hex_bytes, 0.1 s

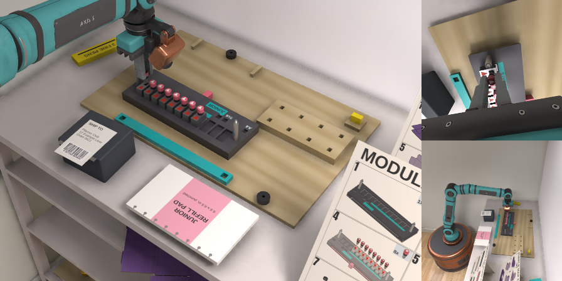R -160 907 1126, 0 100 0, 62 0 78, 14. Camera 1820, -1 71 70, 100 1 0

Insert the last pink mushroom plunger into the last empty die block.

7FE801833800800800EBF
